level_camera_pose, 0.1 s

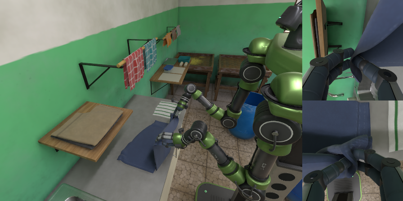R 145 762 916, -35 93 12, 34 0 94, 0, tips 0 -7 142, 12 9 145, -12 8 145. L 9 658 583, -90 28 32, 26 96 -9, 0, tips 0 6 146, 12 -6 147, -12 -7 147. Base. Camera 1838, -3 56 83, 100 5 0
R536690479465593512534500594000t500500500i500500500m500500500 L502664396410528532526596491000t500500500i500500500m500500500 B500500500

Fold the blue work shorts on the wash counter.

R533692480468594511533501594000t500511495i500490495m500490496 L497665397410530531529595490000t500479489i500516492m500518491
